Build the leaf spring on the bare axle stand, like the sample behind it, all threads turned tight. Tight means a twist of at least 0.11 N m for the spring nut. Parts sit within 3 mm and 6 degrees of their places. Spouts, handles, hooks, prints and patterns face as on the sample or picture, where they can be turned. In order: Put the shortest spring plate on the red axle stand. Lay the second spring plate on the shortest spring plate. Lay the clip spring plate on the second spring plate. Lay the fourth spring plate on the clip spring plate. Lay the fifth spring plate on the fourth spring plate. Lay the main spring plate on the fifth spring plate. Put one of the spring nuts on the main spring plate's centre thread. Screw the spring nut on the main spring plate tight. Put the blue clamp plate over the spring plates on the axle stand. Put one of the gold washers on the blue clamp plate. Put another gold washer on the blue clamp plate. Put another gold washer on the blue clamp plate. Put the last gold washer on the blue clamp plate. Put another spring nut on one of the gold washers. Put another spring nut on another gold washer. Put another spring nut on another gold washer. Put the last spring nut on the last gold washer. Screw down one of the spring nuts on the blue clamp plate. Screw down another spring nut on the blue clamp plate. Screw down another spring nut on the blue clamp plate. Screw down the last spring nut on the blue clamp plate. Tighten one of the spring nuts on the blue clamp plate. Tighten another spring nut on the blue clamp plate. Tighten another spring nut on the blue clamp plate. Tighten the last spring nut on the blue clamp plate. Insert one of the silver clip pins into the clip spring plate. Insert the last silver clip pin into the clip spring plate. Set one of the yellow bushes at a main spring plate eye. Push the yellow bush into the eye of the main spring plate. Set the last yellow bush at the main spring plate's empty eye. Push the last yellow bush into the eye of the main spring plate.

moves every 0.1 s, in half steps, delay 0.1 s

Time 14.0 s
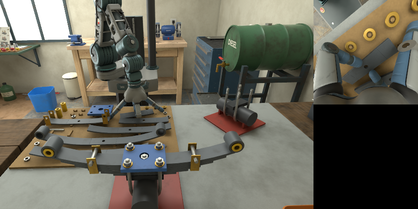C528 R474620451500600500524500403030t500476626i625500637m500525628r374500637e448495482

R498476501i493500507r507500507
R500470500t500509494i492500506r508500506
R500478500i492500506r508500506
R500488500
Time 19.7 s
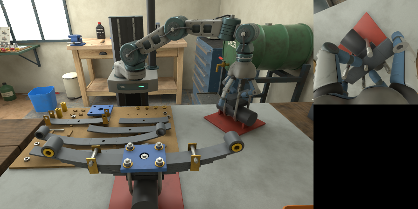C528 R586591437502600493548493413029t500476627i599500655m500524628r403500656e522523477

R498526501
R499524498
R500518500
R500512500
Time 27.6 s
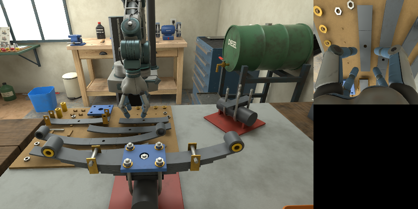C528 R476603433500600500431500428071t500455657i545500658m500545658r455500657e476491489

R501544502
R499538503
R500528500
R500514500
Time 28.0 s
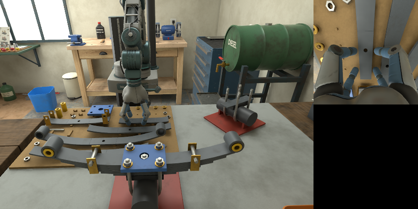C528 R476612433500600500431500428071t500455657i545500658m500545658r455500657e476493482

hold
hold
hold
Rt500505500i495500500m500495500r505500500
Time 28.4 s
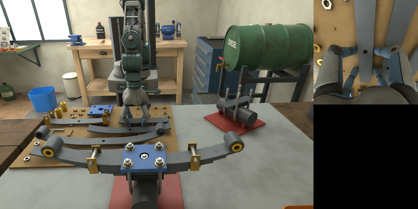C528 R476614433500600500431500428071t500455657i545500658m500545658r455500657e476494481

hold
Rt500505500i495500500m500494500r505500500
Rt500500501i495500500m500494500r505500500
Rt500499500i495500500m500499500r505500500
Rt500506498i491500497m500491497r509500497
Rt500521492i472500488m500471488r529500488
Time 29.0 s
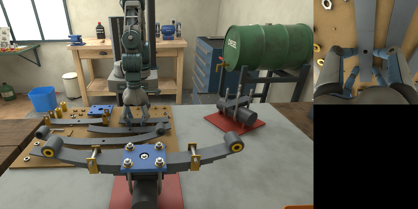C528 R476614433500600500431500428062t500458658i539500658m500540658r460500658e476494481

Rt500532485i455500474m500454474r546500474
Rt500534483i451500469m500450468r550500469
Rt500532484i452500470m500451469r548500470
hold
R500488500t500531485i453500471m500452470r547500471
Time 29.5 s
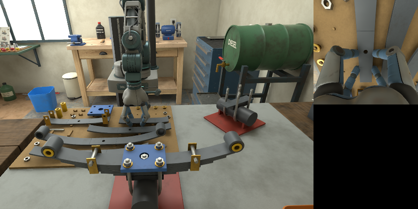C528 R476614433500600500431500428054t500463655i536500656m500536657r464500656e476494480

R500478500
R500470500
R500468500
R500474500
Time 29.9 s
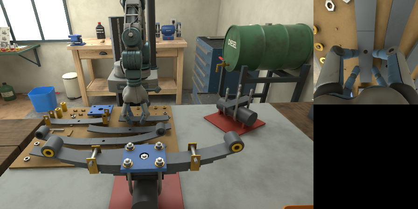C528 R476611433499600500431499428054t500463655i536500656m500536657r464500656e476493483

hold
hold
hold
R500490500
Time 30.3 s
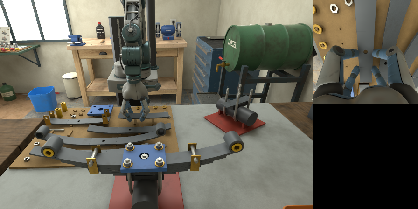C528 R476608433499600500431500428054t500463655i536500656m500536657r464500656e476492485

R504482500501498497500
R521470503501496497500
R542460506500494500500
R567454512500492500500
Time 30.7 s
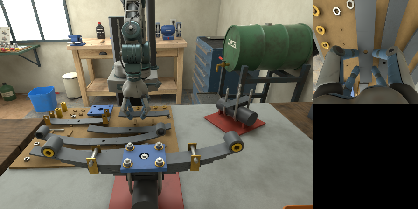C528 R479603434500600500432500426054t500463655i536500656m500536657r464500656e478491490

R584456515500490500500
R592458514499488498500
R597460514501486497500
R598460515502486499500t500531486i453501471r547501471
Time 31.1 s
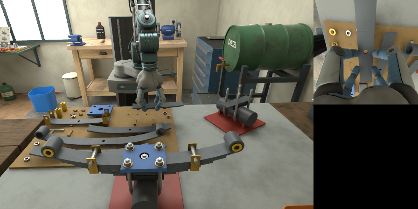C528 R494595436500600500437499422054t500463655i536500656m500536657r464500656e483490496

R595460515500488500500i453501471r547501471
R597460514499488498500i453501471r547501471
R597460514501486497500i453501471r547501471
R596460512501486497500i453501471r547501471
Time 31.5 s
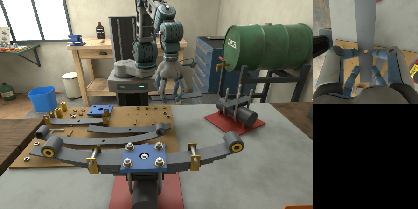C528 R515587439499600500445499416054t500463656i536500656m500536657r464500656e489491499

R596462509501486497500i453501471r547501471
R597462507499486498500i453501471r547501471
R598462501500488500500i453502471r547502471
R599464498502488499500i453502470r547502470
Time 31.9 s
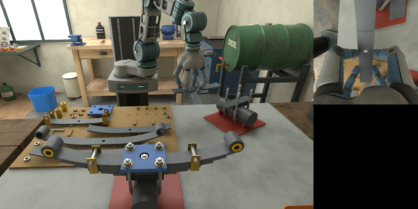C528 R536579441500600500454500411054t500463656i536500656m500536657r464500656e497492498

R599466491501486497500i453502470r547502470
R596466483499486498500i453502470r547502470
R597470478499486498500i453502470r547502470
R597480473501488497500i453502470r547502470
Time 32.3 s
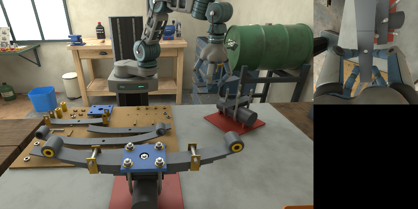C528 R558572439499600500463500407054t500463656i536500656m500536657r464500656e509498491

R590492470500488496500i453502470r547502470
R566514477498490497500i453502470r547502470
R541532486i452502470r547502470
R519530493i452502470r547502470
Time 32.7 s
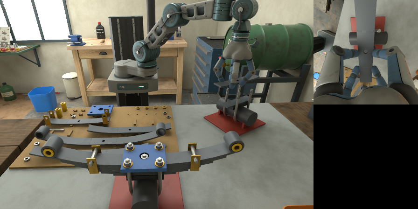C528 R576571434499600501471501404054t500463656i536500656m500536657r464500656e522512481

R505516497i452502470r547502470
R499504498i452502470r547502470
Ri452502470r547502470
Ri452502470m501452469r547502470
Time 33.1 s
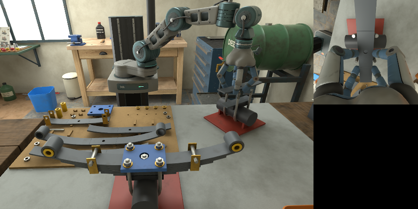C528 R579576433500600500472500404054t500463656i536500656m500536657r464500656e524515481

Ri452502470r547502470
Ri452502470r547502470
Ri452502470m501452469r547502470
Rt500530486i452502470m501452469r547502470
Ri452502470m501452469r547503470
R498498501i452503470m501452469r547503470
R498506501i452503470m501452469r547503470
R498514501i452503470r547503471
R498518501t500530487i452503470r547503471
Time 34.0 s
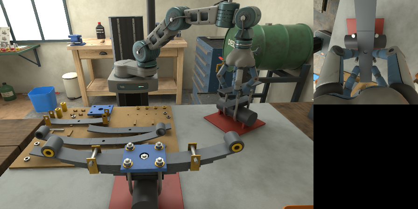C528 R579577433500600500472500404054t500463656i536500656m500536657r464500656e524514481

R498518501i452503470r547503471
R498518501i452503470m501452469r547503470
R498518501502498499500i452503469m501452469r547503470
R500524500i452503470r547503471
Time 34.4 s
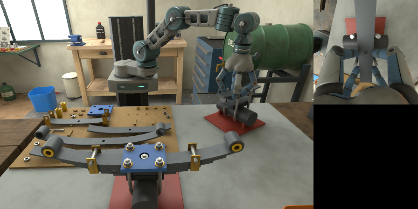C528 R579582433500600500472500404054t500463656i536500656m500536657r464500656e524514481

R500530500i452503470r547503471
R498532501i452503470m501452469r547503470
R498530501i452503470m501452469r547503470
R498524501i452503470m501452469r547503470
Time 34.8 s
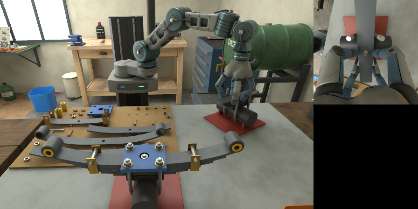C528 R579588433500600500472500404054t500463656i536500656m500536657r464500656e524515480

R500518500i452503470m501452469r547503470
Ri452503470m501452469r547503470
Ri453503470m501452469r547503470
R500502500500500500500i453503470m501452469r547503470
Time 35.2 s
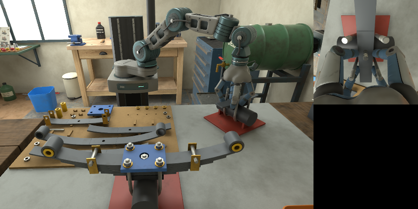C528 R578592433500600500472500404054t500463656i536500656m500536656r464500656e525515480

Ri453503470m501452469r547503470
Ri453503470m501452469r547503470
R500506500t500523491i462503480m501461480r538503480
Rt500508497i486501495m500486495r514501495
Rt500499500i501500500m500501500r499500500
Rt500497500i503500500m500503500r497500500
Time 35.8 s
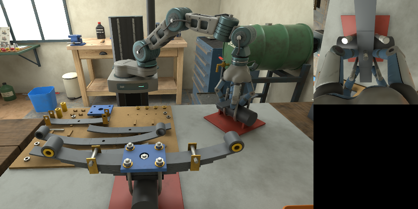C528 R579592433500600500472500404056t500462656i537500656m500537657r463500656e525515480

Rt500496500i505500500m500504500r496500500
Rt500493501i507500500m500507500r493500500
Rt500493502i508500501m500508501r493500501
Ri505500501m500506501
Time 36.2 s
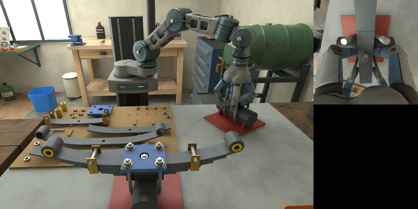C528 R579593433500600500472500404067t500456656i543500657m500543657r457500657e525515480

Rt500499501m500502501r498500501
hold
R498496501m500499500
R498478501
R500458500
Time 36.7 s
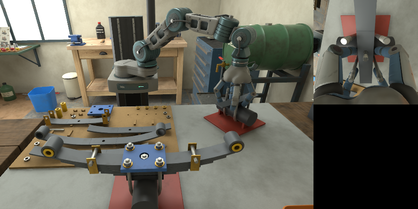C528 R579593433500600500472500404074t500454658i547500658m500546658r454500658e525515480

R500436500
R500426500
R500434500
R497454499
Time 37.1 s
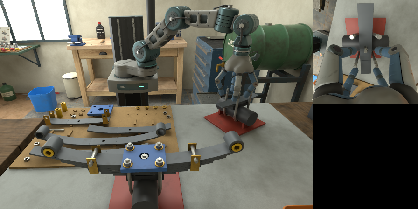C528 R579580433501600500472500404073t500454658i547500658m500546658r454500658e524514481

R497476499e507506503
Re508506505
hold
hold
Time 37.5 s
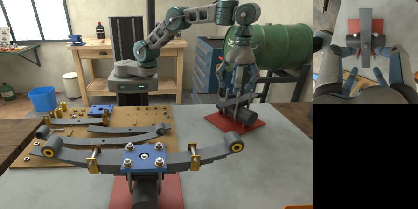C528 R578574433500600500472500404073t500454658i547500658m500546658r454500658e524514481

hold
hold
R500492500t500501500i498500500m500499500r501500500
R493484500
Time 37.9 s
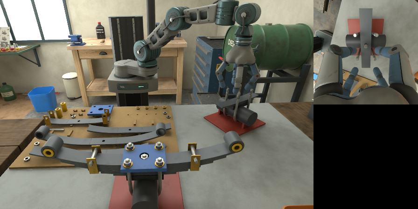C528 R578573433500600500472500404073t500454658i546500658m500546658r454500658e524515481

R468484499500502500500
R440488498500506500500
R415496500500506500500
R400506500500508500500
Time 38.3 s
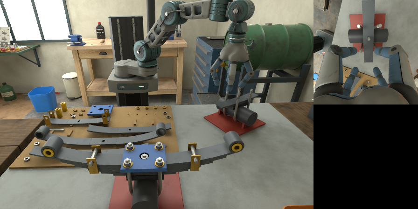C528 R570571433501600500470500405072t500455658i545500658m500545658r455500658e520509483

R393512500501508502500
R390516499501508502500
R390516499501508502500
R393516500501508502500
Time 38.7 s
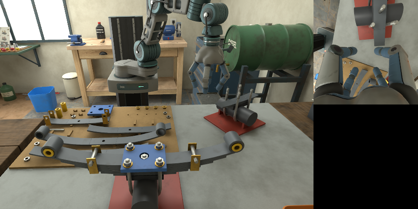C528 R547574433501600500464500407072t500455658i545500658m500545658r455500658e506498490

R393516500501508502500
R392516498500508500500
R392516498500508500500
R392516498501508502500
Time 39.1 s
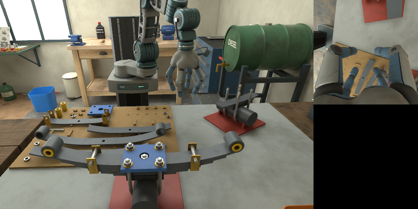C528 R524577433501600500459500409072t500455658i545500658m500545658r455500658e494492495

R392518498501510502500
R393516500501510502500
R393516500499508503500
R393516500499508503500
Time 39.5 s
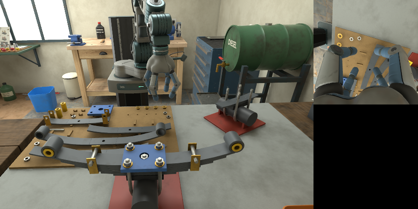C528 R500581433501600500453500412072t500455658i545500658m500545658r455500658e485490498

R392516498500508500500
R392516498500508500500
R392516498501508502500
R393516500501508502500
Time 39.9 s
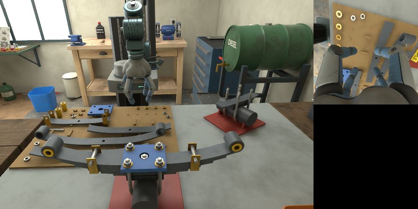C528 R477585433501600500448500415072t500455658i545500658m500545658r455500658e477489499

R392516498501508502500
R392516498500508500500
R392516498500510500500
R393518500501510502500
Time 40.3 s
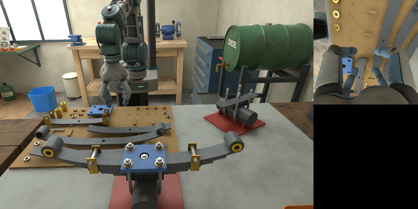C528 R454588433501600500443501418072t500455658i545500658m500545658r455500658e470489496

R393518500499508503500
R392516498498508501500
R392516498500508500500
R392516498500508500500
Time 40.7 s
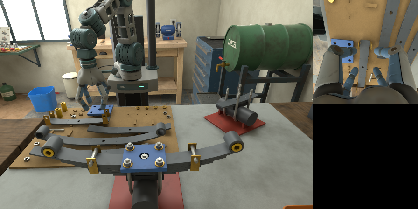C528 R431592433501600500438500422072t500455658i545500658m500545658r455500658e459490490

R395518499501508502500
R400520500499508503500
R419526500498508501500
R438530500498508501500
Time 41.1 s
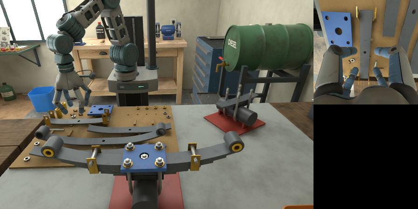C528 R409596433500600500433500425072t500455658i545500658m500545658r455500658e446491482

R467526500
R488518500
R500508500
hold
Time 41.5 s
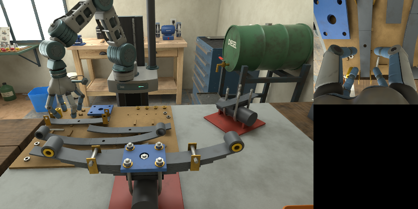C528 R402601433500600500431500427072t500455658i545500658m500545658r455500658e439493479

hold
hold
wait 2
R501518502
R500536504
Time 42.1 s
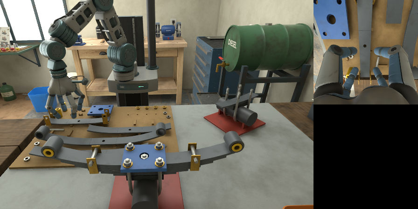C528 R402601433500600500431500427072t500455658i545500658m500545658r455500658e439493478

R500546504
R499546503
R501538502
R500528500500500500500
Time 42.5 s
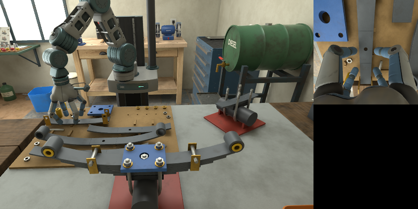C528 R402610434500600500431500427072t500455658i545500658m500545658r455500658e436496475

R500514500
hold
R500500500
hold
Rt500506500i495500500m500495500r505500500
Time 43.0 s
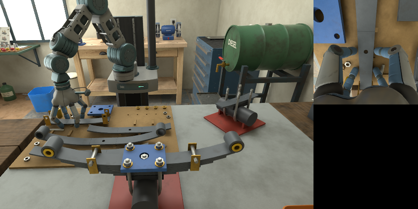C528 R402614434500600500431500427072t500455658i545500658m500545658r455500658e434497473

hold
Rt500506500i495500500m500495500r505500500
Rt500506500i495500500m500495500r505500500
Rt500501500i499500500m500495500r505500500
R500500500t500502500i499500500m500499500r501500500
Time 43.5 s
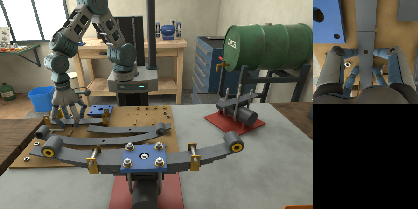C528 R403614434500600500431500427060t500461658i541500658m500540658r460500658e434497473

Rt500514495i479500493m500479493r520500493
Rt500528488i459500481m500461481r538500481
Rt500536481i448500468m500449468r550500469
Rt500534482i450500469m500451469
R500496500
R500488500r547500471
